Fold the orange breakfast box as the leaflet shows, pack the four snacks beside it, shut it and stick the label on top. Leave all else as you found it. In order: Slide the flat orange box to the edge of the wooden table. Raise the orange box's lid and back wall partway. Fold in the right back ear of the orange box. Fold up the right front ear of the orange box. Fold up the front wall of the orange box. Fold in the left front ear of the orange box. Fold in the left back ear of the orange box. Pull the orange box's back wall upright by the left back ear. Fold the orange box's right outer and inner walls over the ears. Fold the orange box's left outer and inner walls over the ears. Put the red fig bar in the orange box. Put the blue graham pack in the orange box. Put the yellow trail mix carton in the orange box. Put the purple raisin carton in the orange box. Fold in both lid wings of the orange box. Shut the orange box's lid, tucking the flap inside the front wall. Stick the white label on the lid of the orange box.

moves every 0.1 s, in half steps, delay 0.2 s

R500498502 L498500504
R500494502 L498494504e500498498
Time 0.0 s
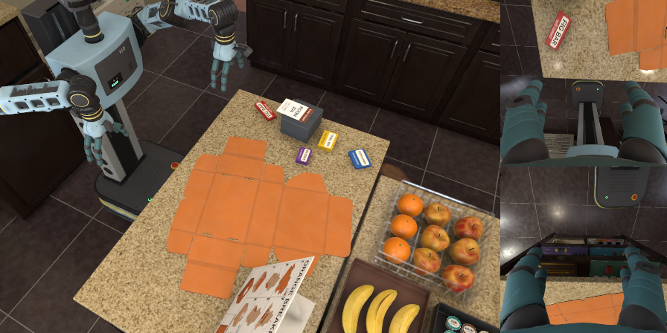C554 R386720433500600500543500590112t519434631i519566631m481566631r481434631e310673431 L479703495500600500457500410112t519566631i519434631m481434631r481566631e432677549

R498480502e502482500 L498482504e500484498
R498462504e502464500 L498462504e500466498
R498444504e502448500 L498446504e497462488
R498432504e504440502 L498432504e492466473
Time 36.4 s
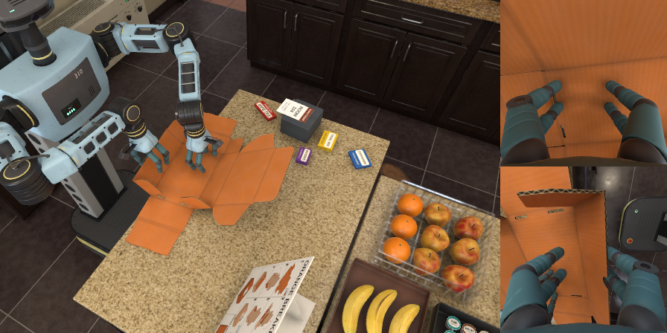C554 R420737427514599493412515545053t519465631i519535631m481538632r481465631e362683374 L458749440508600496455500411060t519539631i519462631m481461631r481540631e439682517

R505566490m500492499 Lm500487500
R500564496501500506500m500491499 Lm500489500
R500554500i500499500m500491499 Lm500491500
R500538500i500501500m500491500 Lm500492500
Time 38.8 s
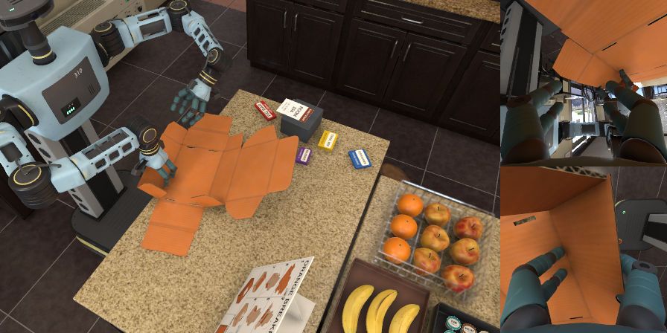C554 R422749425502600499411503546051t519466631i519534631m481534631r481466631e364690375 L440727472441564451559493420060t519539631i519462631m481461631r481539631e433690564

Rm500497500
hold
Rr500498500
hold
Rt499498501
L500502498
L502502496
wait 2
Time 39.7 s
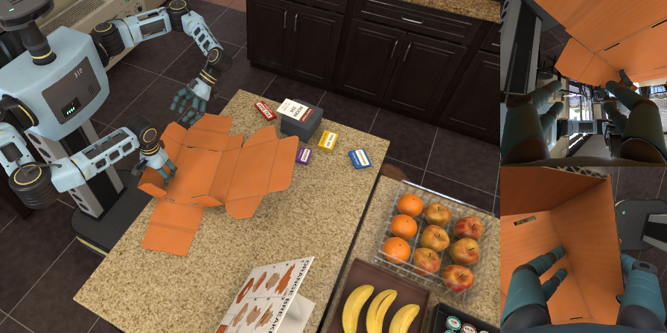C554 R423749425502600499411503546051t519466631i519534631m481534631r481466631e364690375 L440727473441563450561494421060t519539631i519462631m481461631r481539631e432690565

hold
Rt499498500 L502500498500502498500
L510494495500512482500
Rr500498500 L523488490497524464500
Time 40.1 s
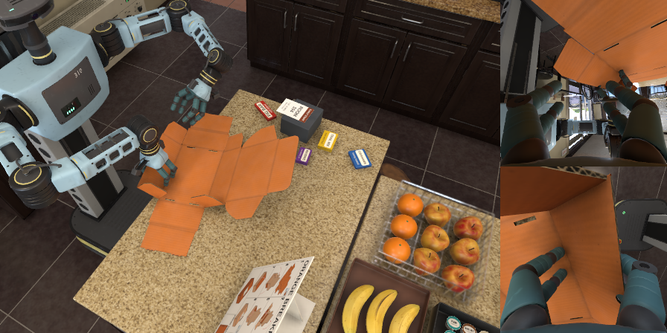C554 R422749425502600499411503546051t519466631i519534631m481534631r481466631e364690375 L440727473441563450561494421060t519539631i519462631m481461631r481539631e432690565

L535480487495540443500e515464463
L544476480494550429500
L549478468497556423500
Rt499498501r500497501 L549488450499560422500
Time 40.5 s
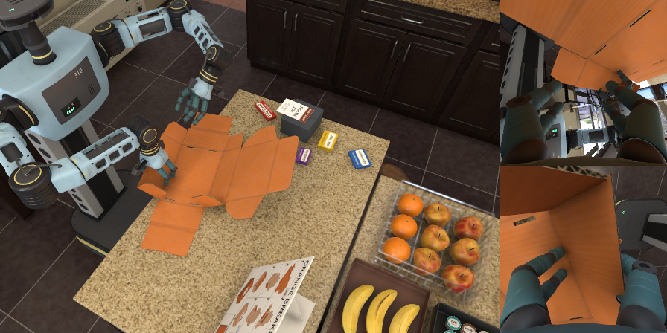C554 R423749425502600499411502546051t518466631i519534631m481534631r481466631e364690375 L444725471448574457545481413060t519539631i519462631m481461631r481539631e434688562

L545502420505566424500
L541516393510568427500
L537528375514568431500
Rm500497499 L531540376516564437500
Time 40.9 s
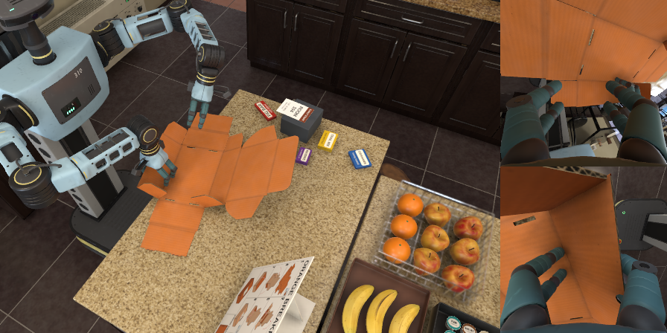C554 R422749425502600499411502546052t518466631i519534631m481534631r481466631e364690375 L454724461476594474494472404060t519539631i519462631m481461631r481539631e439680545

L525560400512550451500
L516578427509536465500
L509592461504520478500
R500514502t500497501 L504592482
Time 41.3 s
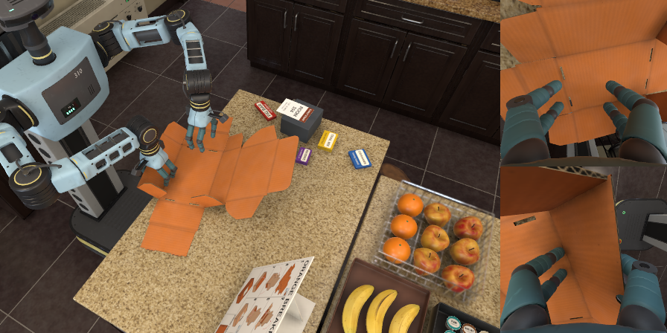C554 R422749424502600499411503546051t518466631i519534631m481534631r481466631e364690375 L459733443499599487458487410060t519539631i519462631m481461631r481539631e439679524

R500512502502500504500m500498500r500497501 L502578496
R500508502 L500558500
R498504504502500502500m500498501 L500534500e500506502
R495500508 L500516500
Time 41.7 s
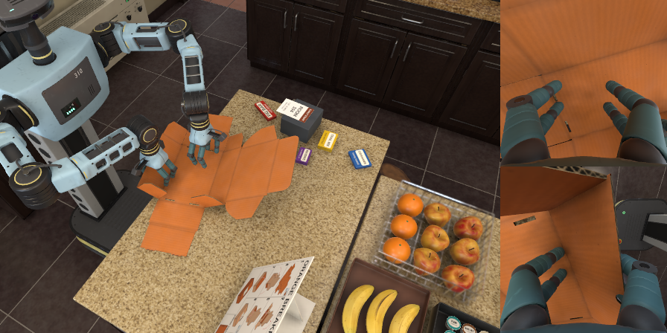C554 R423749425502600499411503546052t519466631i519534631m481534630r481466631e364690375 L460745441503599487453490412060t519539631i519462631m481461631r481539631e440683522

R489500513
R482498519
R478498522t500503499i500495499m500494499r500505499
R474498524t500509498i500488498m500488497r500513497
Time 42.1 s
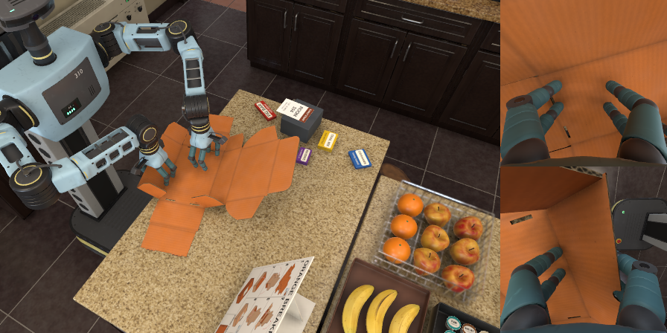C554 R421749426502600499411502546055t518463632i519534631m481533631r481463632e364690375 L460748441503599488453491412060t519539631i519462631m481461631r481539631e440684521

R474500524m500489498r500512498
R472500526502500502500t500510499i500490499m500490498r500511498
R472500526t500508500i500496500m500495500r500504500
R472502524t500507500i500499501m500497500
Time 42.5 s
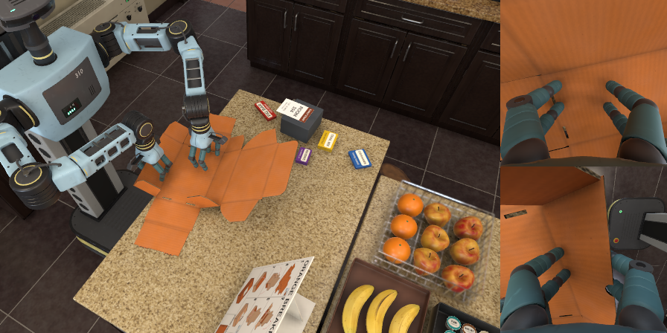C554 R417749430502600499411502546042t519466630i519524629m481524630r481472630e364690375 L460748441503599488454491412060t519539631i519462631m481462631r481539631e440684521

R476502520502500504500t500506500m500499500r500503500
R481502516t500504500i500502501m500502501r500502500 L500508500500500498500m500496501
R485504511504500504500t500503500i500503500m500503500r500501500 L498510500504500496500
Rt500502500i500503500m500504500r500501500 L498512498511500493500m500494501
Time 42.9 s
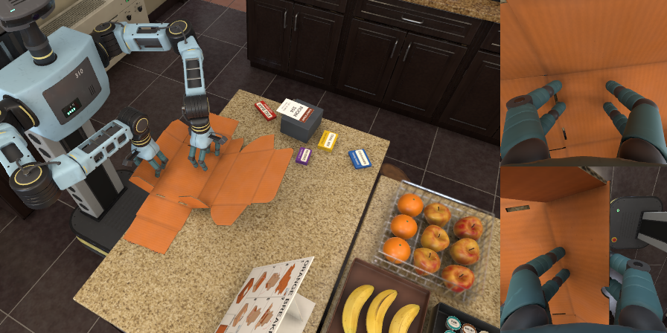C554 R414748433502600499411502546040t519467631i519523630m481523630r481470631e364690375 L460748441503599488454491412060t519539631i519462631m481465631r481539631e440684521

Rt500502500i500503500r500501500 L498516498513500493500
R496504502t500502500i500503500m500501500r500501500 L498520498511500493500m500493501
L500522500506500495500m500492501
Rr500501500 L500524502
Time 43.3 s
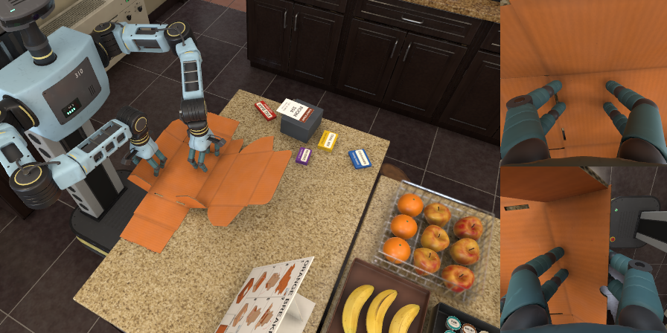C554 R413748434501600500411501546045t519465631i519527630m481528631r481468631e364690375 L460749440507600495454499411060t519539631i519462631m481464631r481539631e439683517

Rr500501500 L500524504502502498500m500492501
Ri500501501m500499500
Rm500499500 Lm500491501
Rm500499500r500501500
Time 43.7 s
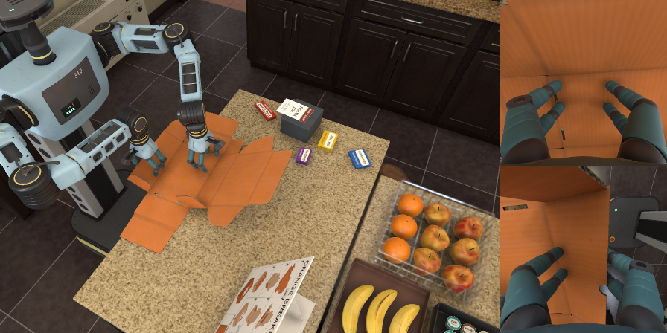C554 R413748434501600500411501546048t519464631i519528631m481529631r481467631e364690375 L459749440507600497454501411060t519539631i519462631m481463631r481538630e439683516

Rt500503500i500501500m500499500
Lm500490501
L502520504496500500500
Rm500499500 L501512506492500503500
R498504502 L501506506486500505500m500489501r500501502
R494504503 L501502506483502507500r500501501
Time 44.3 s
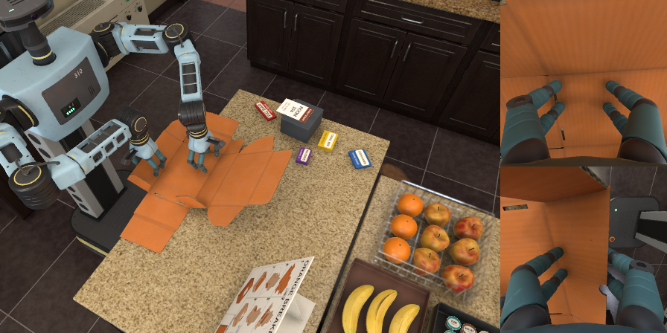C554 R413748434501600500411501546049t519464631i519530631m481529631r481467631e364690375 L459749440506600496454499411060t519539631i519462631m481463631r481538631e439683516

R488504505m500499500 L501502506486502505500m500489501
R481504506 L501504506r500500499
R481504506 Lm500488501
R486504505t500507500i500498500m500497500r500505500 L500508504498500500500
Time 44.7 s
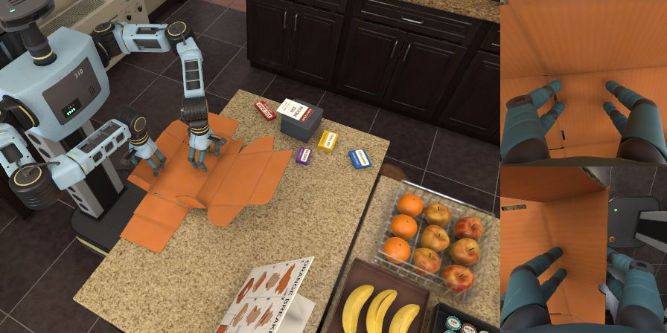C554 R412748434501600500411501546051t518462631i519530631m481530631r481465631e364690375 L460748440504599490454492412060t519539631i519462631m481462631r481539632e440684520

R490504503t500508499i500495499m500494499r500508499 L498506502504500496500m500494500
Rt500509499i500494499m500493498r500509499 L498510500511500493500
R494504501i500496499m500495498r500508499 L498514500513500491500
Rt500507500i500499500m500497499r500506500 L500520500511500493500
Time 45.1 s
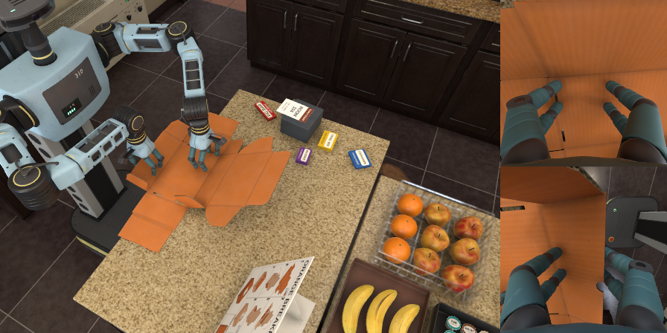C554 R410748435501600500411501546048t518463631i519527631m481529631r481465631e363690374 L460748441504599491454494412060t519539631i519462631m481460632r481539631e440684520

Rt500506500i500501500m500499500r500505500 L500520502m500495500
Rt500505500i500502500r500504500 L500522502r500500501
Rm500501500r500503500
Rt500505500i500502500 Lm500496500
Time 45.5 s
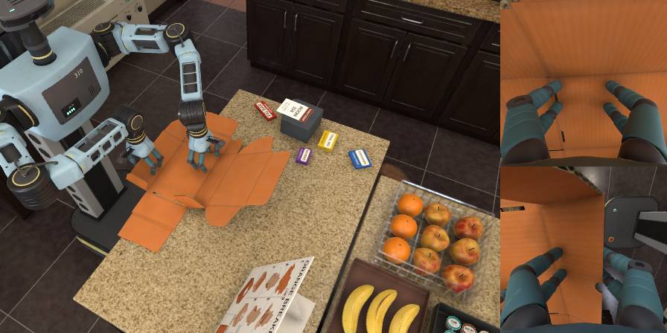C554 R410748435501600500411501546046t518463631i519526630m481527631r481466631e363690374 L460749440507600496454500411060t519539631i519462631m481459631r481539630e439683517

Rt500504500 Lm500497500r500500502
Ri500502501
Lm500498500r500500503
Rr500502500 Lm500499500
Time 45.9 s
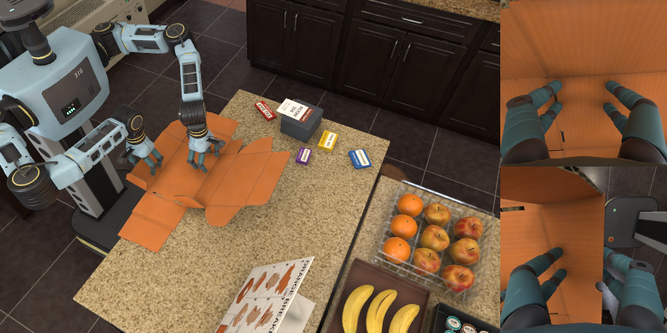C554 R410748435501600500411501546048t518463631i519528630m481529631r481466631e363690374 L460749440507600495454499411060t519539631i519462631m481459631r481539630e439683516

R498504500500500500500
R498498498493498487500 Lm500499500
R499488494486494473500 L500522502m500501500
R503474486478492456500t500502500i500504500m500504500r500501500e481466488
